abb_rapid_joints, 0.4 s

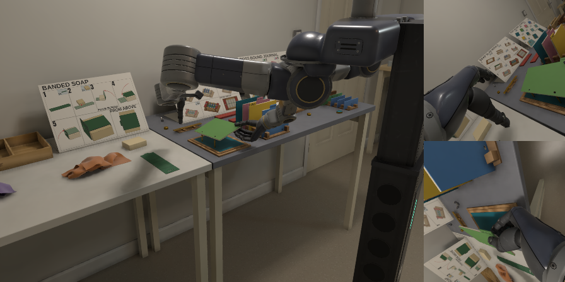R joints -65 82 136 110 14 -49 49, 522 -143 86, 97 22 3, 8 -24 -97, 0, tips 14 38 124, 19 52 125, 4 54 125, -13 52 122, -28 52 109. L joints 35 97 -118 71 19 23 79, 645 61 194, 30 -44 -85, -49 69 -53, 96, tips 15 12 123, 21 -106 124, 4 -106 125, -13 -107 122, -28 -104 102. Torso joints 632. Base. Camera -256 995 583, 58 -72 -38, -78 -62 -2
T_ROB_R: MoveAbsJ [-64.6,82.2,135.7,110.2,13.6,-48.9,48.8], vmax, fine, tool0;
T_ROB_R: g_MoveTo 0.3;
T_ROB_R: Set_thumb [14.4,37.7,124.3];
T_ROB_R: Set_index [19.0,52.5,124.8];
T_ROB_R: Set_middle [3.6,53.7,125.0];
T_ROB_R: Set_ring [-12.9,51.8,121.7];
T_ROB_R: Set_little [-28.0,51.6,109.3];
T_ROB_L: MoveAbsJ [34.9,96.7,-117.8,71.1,18.6,22.6,78.8], vmax, fine, tool0;
T_ROB_L: g_MoveTo 96.0;
T_ROB_L: Set_thumb [15.0,12.0,123.1];
T_ROB_L: Set_index [21.1,-105.7,124.2];
T_ROB_L: Set_middle [4.0,-106.2,125.3];
T_ROB_L: Set_ring [-12.5,-106.9,121.6];
T_ROB_L: Set_little [-28.1,-104.4,102.2];
Set_torso [632.2];
Set_base [0.0,0.0,0.0];

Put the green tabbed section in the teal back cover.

T_ROB_R: MoveAbsJ [-66.1,79.6,135.8,109.0,16.9,-48.3,49.9], vmax, fine, tool0;
T_ROB_R: g_MoveTo 0.5;
T_ROB_R: Set_thumb [17.4,59.5,115.2];
T_ROB_R: Set_index [19.8,38.8,118.4];
T_ROB_R: Set_middle [3.7,52.3,124.5];
T_ROB_R: Set_ring [-12.1,49.6,120.6];
T_ROB_R: Set_little [-27.9,51.6,109.3];
T_ROB_L: MoveAbsJ [34.9,96.5,-117.8,71.0,18.5,22.6,78.7], vmax, fine, tool0;
Set_base [0.0,-0.1,0.0];
